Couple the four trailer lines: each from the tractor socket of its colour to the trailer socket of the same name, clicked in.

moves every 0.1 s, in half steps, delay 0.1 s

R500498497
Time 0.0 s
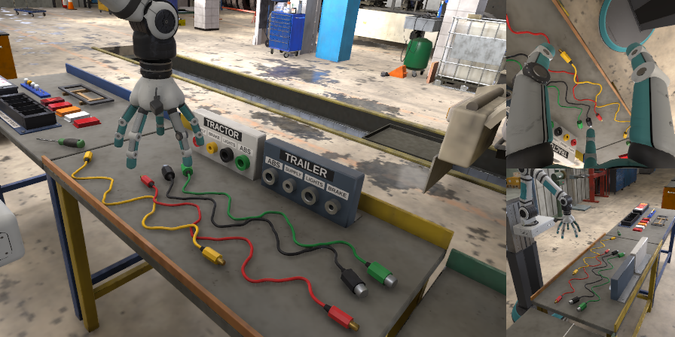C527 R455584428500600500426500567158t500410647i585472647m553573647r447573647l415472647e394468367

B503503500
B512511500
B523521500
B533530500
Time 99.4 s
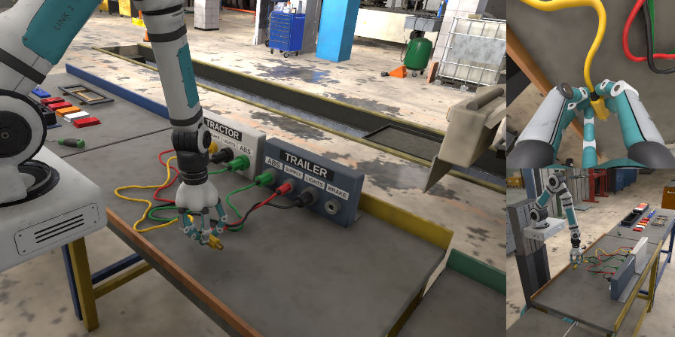C527 R476646435509599493590489458027t500487645i521495647m520524645r485515648l493497642e447487417

R503498497
hold
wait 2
R508488500500494500500
R521478503500486500500
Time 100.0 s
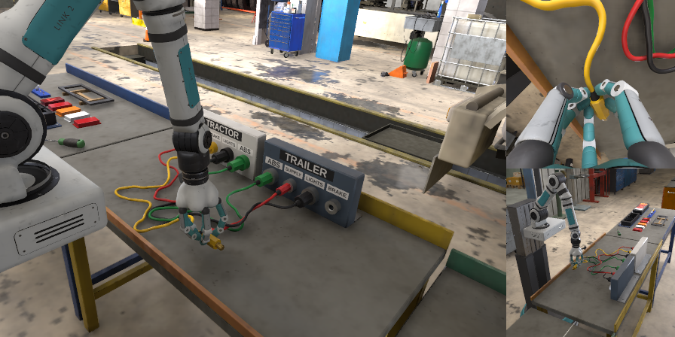C527 R477646434509599493590489458027t500487645i521495647m519524645r485514647l493497642e447487416

R534468507501476501500
R543462509501470501500
R554466511501466501500
R562474512501464501500
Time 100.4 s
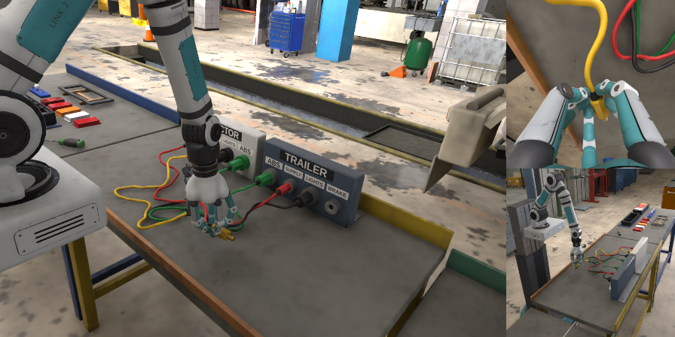C527 R483640436510599495596489473027t500487645i521495647m519524645r485514647l493497642e446484412

R566484513500464500500
R567492515500464500500
R570496514500464500500
R570498514500462500500
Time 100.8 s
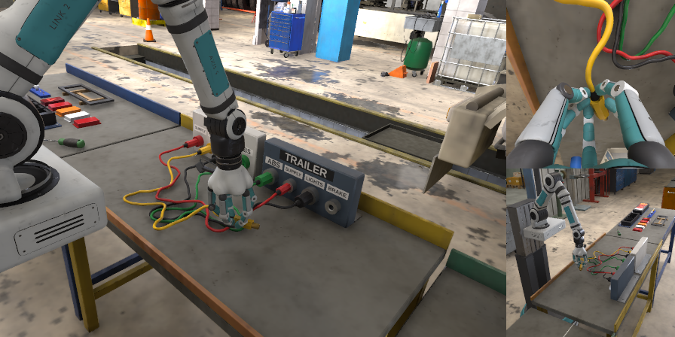C527 R498636440510599498600490500027t500487645i521496647m519524645r485513647l493497642e450486411

R572498516501462499500
R569498516501464499500
R569498516501464499500
R569498516501462499500
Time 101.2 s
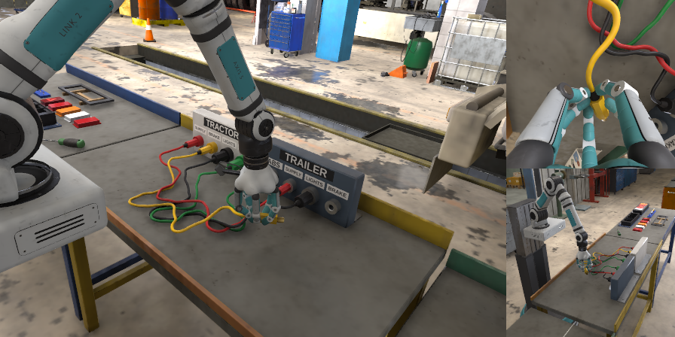C527 R513636444510599501596490527026t500487645i521496647m519524645r485513647l493497642e457491411

R570496514501464499500
R570496514501464499500
R570498514500462497500
R569498516501464496500
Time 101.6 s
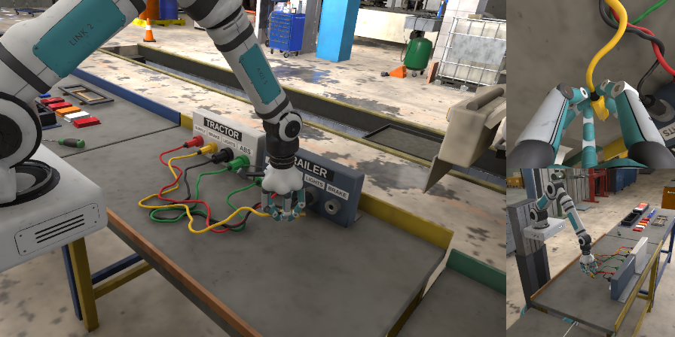C527 R529636448510599504585490552026t500487645i521496647m519524645r485513647l493497642e464497411

R566500516503464497500
R560504516503464497500
R550514516501464496500
R539524516501464496500t500525481r528470467
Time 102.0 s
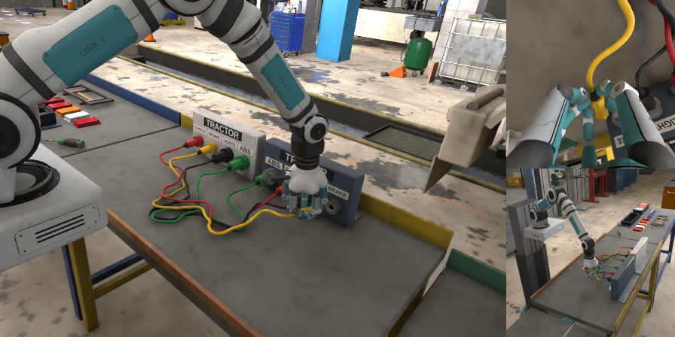C527 R543637452510599508567488573026t500488645i521496647m519525645r485512647l493497642e471505412

R529528518501470496500
R521528519500478497500
R515520516500486497500
R511512512
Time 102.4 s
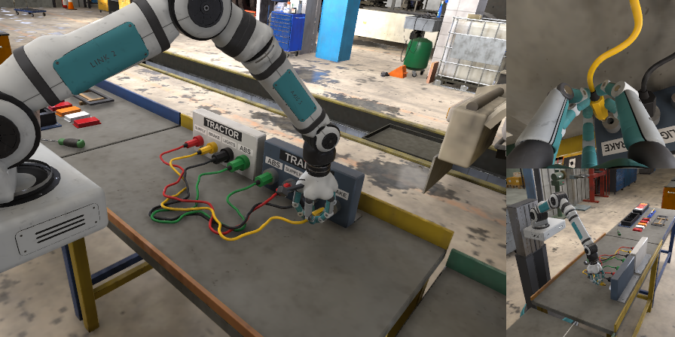C527 R550643456510599510549486586025t500488645i521496647m518525645r485512647l493497642e476514414

R503504505501498499500
hold
R499496499500498500500
hold
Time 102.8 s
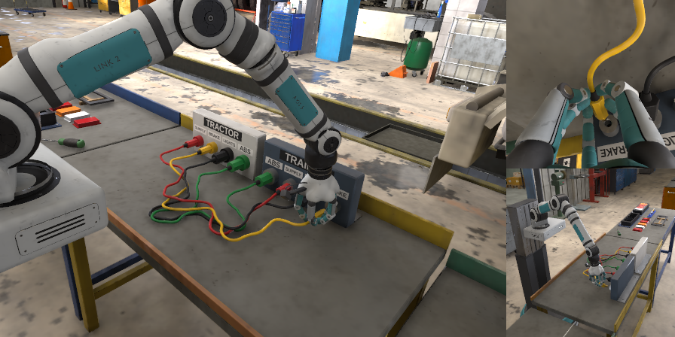C527 R552645458510599511546486587025t500488645i521496647m518525645r485512647l493497642e477517415

hold
hold
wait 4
R502498504500498500500
R506498508500496500500
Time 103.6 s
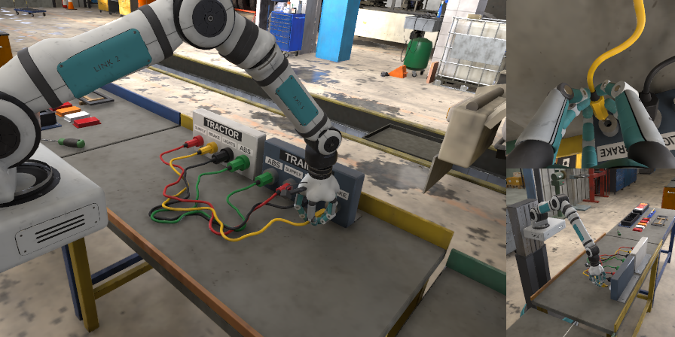C527 R552645458510599510546486588025t500488645i521496647m518525645r485512647l493497642e477517415

R511500512500494500500
R514500515
R514498515500496500500
R515496516
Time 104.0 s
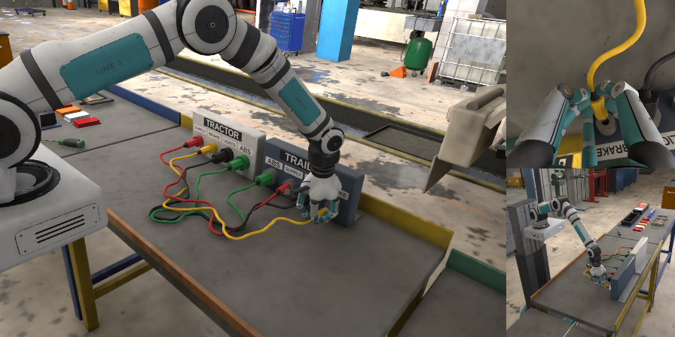C527 R554646461510599510543486589025t500488645i521496647m518525645r485512647l493497642e478520416

R515498516501498499500
R515496516
R518494516l528511474
R518494516
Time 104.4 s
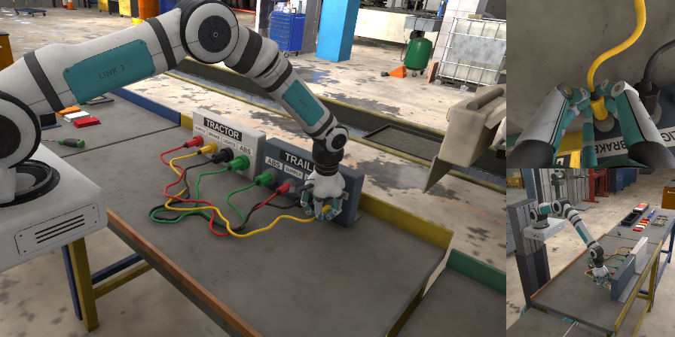C527 R557645464510599511542486590025t500487645i521496647m518524645r485511646l493496642e479524418

R518492519
R518494519
R514494515
R511494512
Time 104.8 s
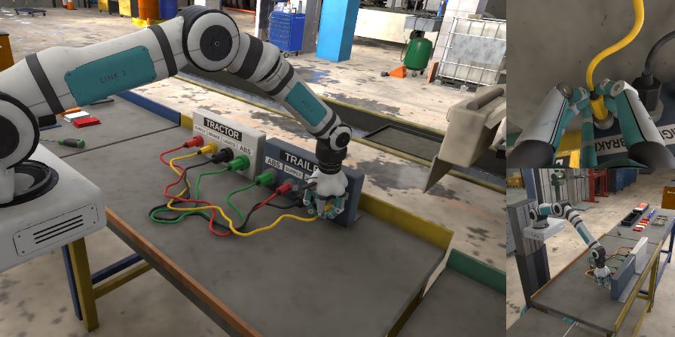C527 R559645466509599510542487590024t500486645i521494647m519522645r485510646l493494642e480527419

R506496505
R500496500
R497498497
R494498495
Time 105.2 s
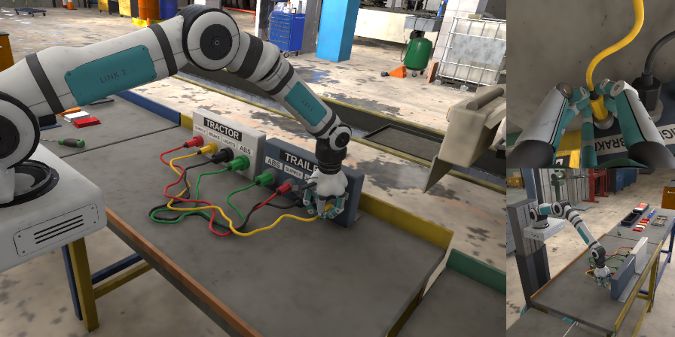C527 R559645466509599510542487590024t500486645i521495647m519523645r485510646l493495642e479526418

hold
R496498496
hold
hold
